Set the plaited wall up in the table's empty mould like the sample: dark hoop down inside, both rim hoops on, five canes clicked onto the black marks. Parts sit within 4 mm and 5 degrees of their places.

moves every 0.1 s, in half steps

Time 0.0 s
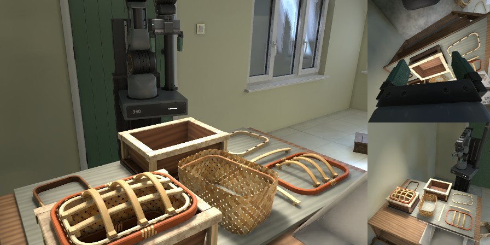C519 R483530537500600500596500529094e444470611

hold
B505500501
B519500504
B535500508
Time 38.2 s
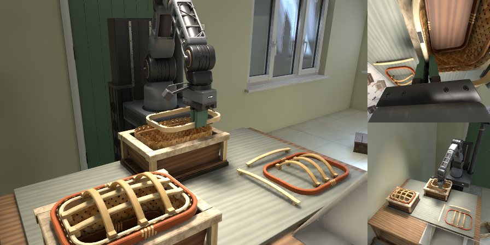C519 R510577458501600500441500581006e486477522

R441500459
R460500473498502502500
R481500486498502502500
hold
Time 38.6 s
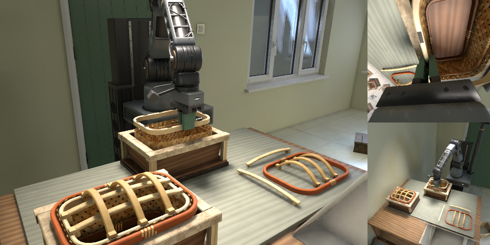C519 R502577453500600499443501582006e483478520

hold
hold
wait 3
R504506500502496500500
R508510503502492500500
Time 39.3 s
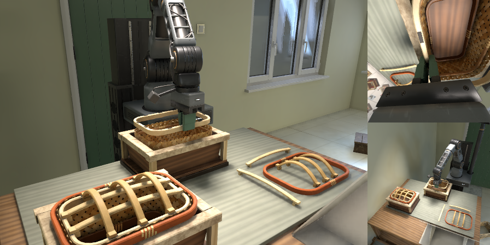C519 R503577453500600500442500581006e483479519

R510514505500488500500
R510514507500486500500
R508512505500490500500
R506510500500494500500
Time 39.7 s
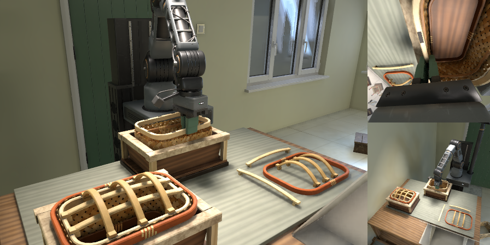C519 R505580454500600500435500576006e484479518

R504508500
R502508500
R500506500
R498502500500500500510
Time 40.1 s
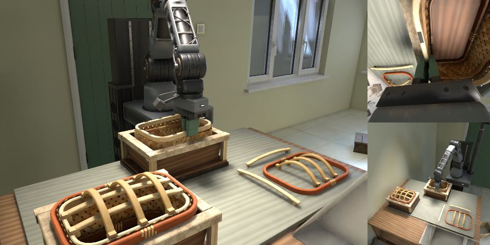C519 R505582454500600500434500576006e485480517

R500500502500500500507
hold
R500500500
hold
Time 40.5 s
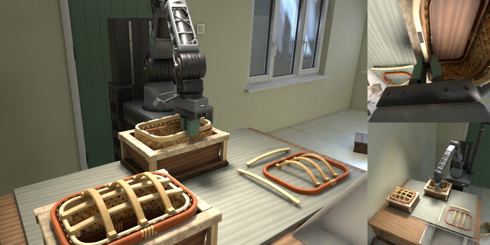C519 R505582454500600500434500576015e485480517

hold
hold
R500494500
R500488500
R500488500
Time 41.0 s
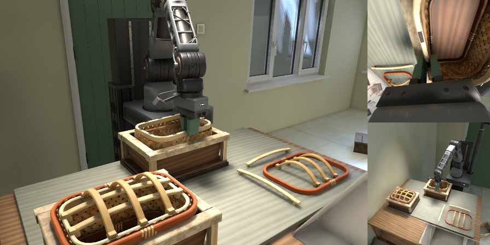C519 R505581454500600500434500576013e484479518

R500492500
hold
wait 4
R500500500500500500486
hold
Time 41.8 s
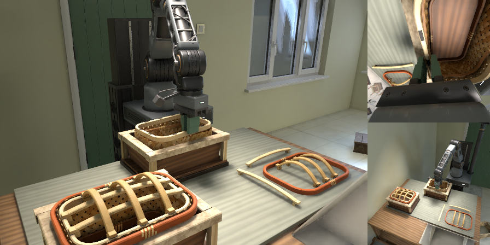C519 R505580454500600500434500576013e484479518

hold
hold
hold
hold
R500496500
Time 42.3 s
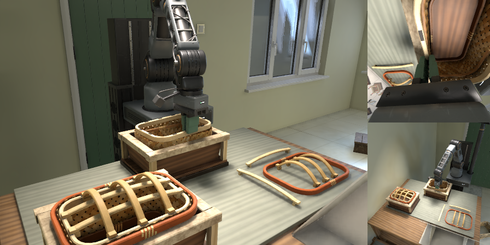C519 R505580454500600500434500576006e484479518

R498490498500502500500
R496488496500506500500
R494490496500512500500
R494492496502514500500
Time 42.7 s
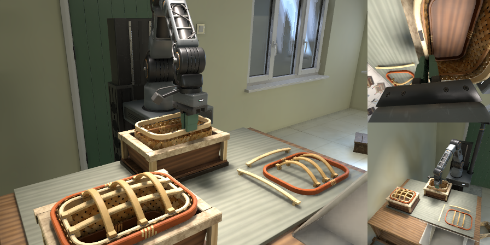C519 R504578453500600500438500578006e484479519

R494494496502512500500
hold
R498498498500502500500
hold
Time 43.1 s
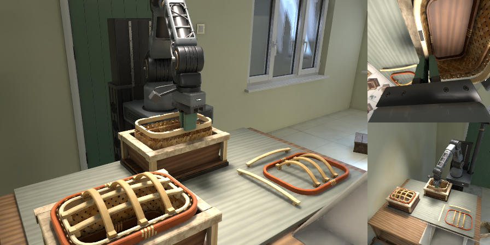C519 R504577453500600500442500582006e483479519

hold
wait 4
R500500500496502498500
R500500500492502495500
R500506500490500493500
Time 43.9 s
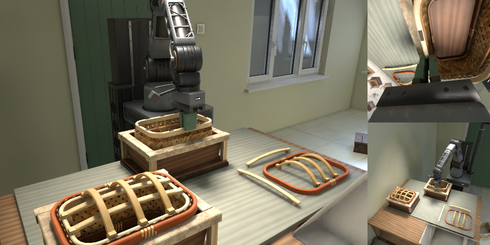C519 R504577453503600497443504582006e483478520

R500512502492500495500
R498512502
R496508506500500500500
R498510504504500502500
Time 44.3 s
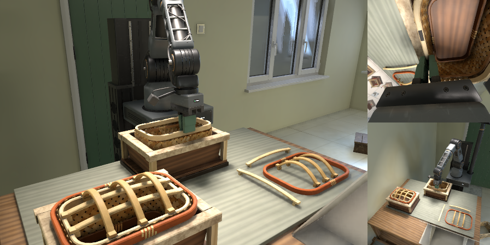C519 R503579453504600495443507582006e483478520

R500514500508500505500
R502516498508500505500
R500514498506500504500
R500510498
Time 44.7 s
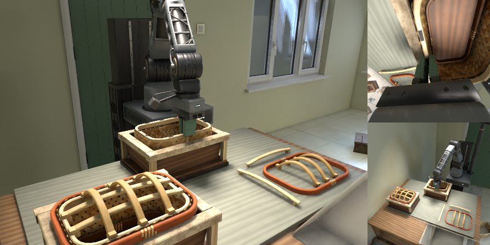C519 R503582453501600499443501582006e484480517

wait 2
R500502500500500500510
hold
R500500500
hold
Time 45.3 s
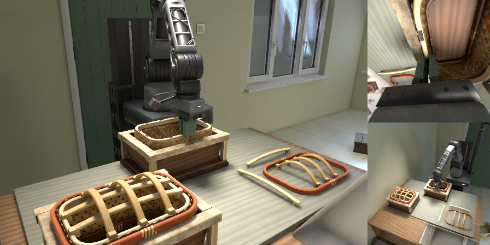C519 R503582453500600500443500582010e484480517

hold
hold
hold
R500484500
R498468506500500500483
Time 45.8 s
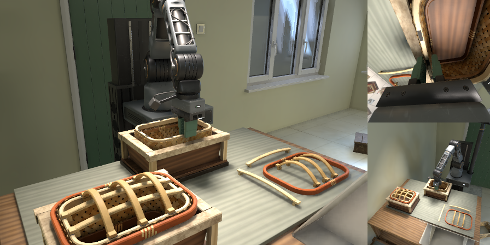C519 R503582453500600500443500582016e484480517

R480464529502500502500
R462472553506500504500
R446484574508500505500
R442494582510500507500
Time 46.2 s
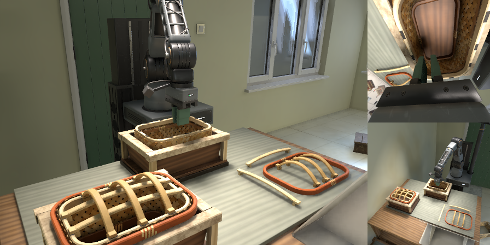C519 R496575463498600503443497582008e480475527

R439500586510500507500
R444502580510500507500
R453508565508500505500
R466516546506500504500
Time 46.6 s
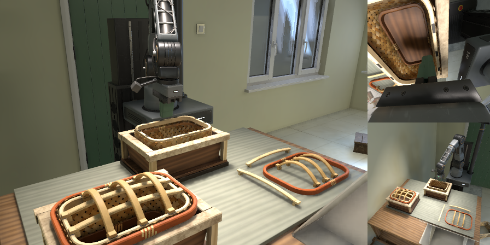C519 R485576479494599508443490582000e476471538

R482524525
R495528510
R500528500
R500526498
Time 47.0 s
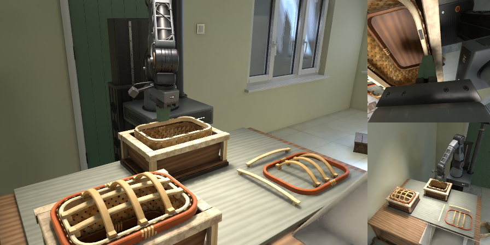C519 R482581482493599510444488582000e476472536

R500516498
hold
hold
R500492500
R502474496
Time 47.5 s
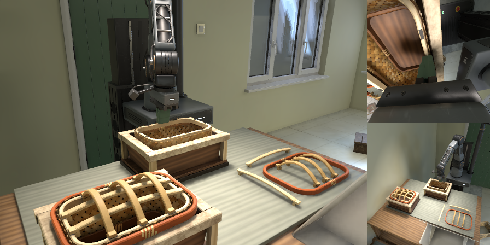C519 R482582482493599510444488582000e476472535

R518462475494500498500
R534466450490500493500
R550480428487500489500
R557494414483500489500
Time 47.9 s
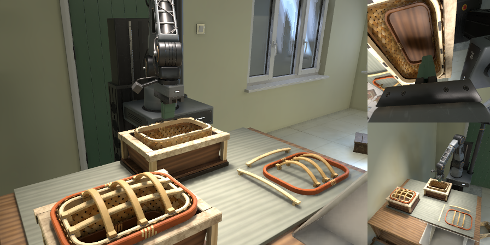C519 R487576475496600505443493582000e477472535

R561500410481500488500
R559502414483500489500
R547508431487500489500
R532514450489500491500
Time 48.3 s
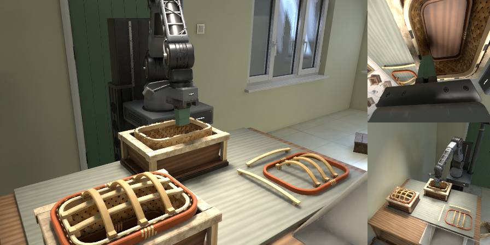C519 R500576456505600493443509582000e481476525

R516524473
R505530490
R502530500
R500526502
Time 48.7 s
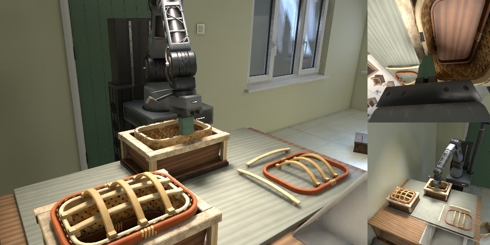C519 R503581453507599490443512582000e482478520

hold
hold
R500492500
R500472500502502502528
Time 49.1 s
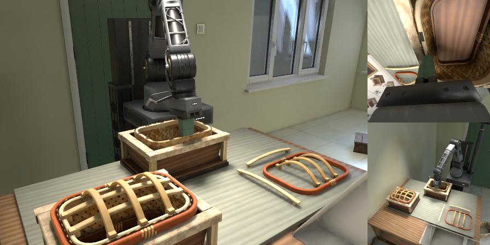C519 R503582453507599490444512582000e482478520

R510444499500506502500
R522428496500512500500
R539422491502524500500
R553422488504532500500
